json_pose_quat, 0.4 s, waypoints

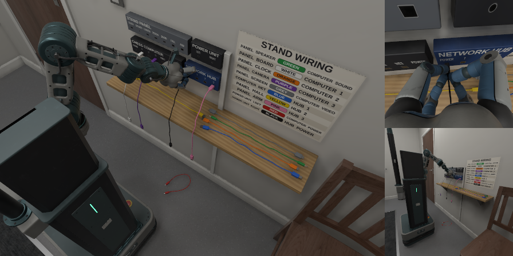R -154 -625 926, -6 -77 -64, -68 50 -54, 7, tips 0 -14 157, 21 0 124, 0 12 158, -16 0 159. Base. Camera -701 50 1693, 36 -49 -80, -80 -60 0
{"arm": {"position": [-0.154, -0.625, 0.926], "rotation": [0.179, 0.319, -0.846, 0.387], "gripper": 0.007, "thumb": [0.000, -0.014, 0.157], "index": [0.021, 0.000, 0.124], "middle": [0.000, 0.012, 0.158], "ring": [-0.016, 0.000, 0.159]}, "base": [0.000, 0.000, 0.000]}

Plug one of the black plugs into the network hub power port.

{"arm": {"position": [-0.154, -0.623, 0.926], "rotation": [0.179, 0.318, -0.847, 0.387], "gripper": 0.006, "index": [0.021, 0.000, 0.125], "middle": [0.000, 0.014, 0.158], "ring": [-0.017, 0.000, 0.158]}}
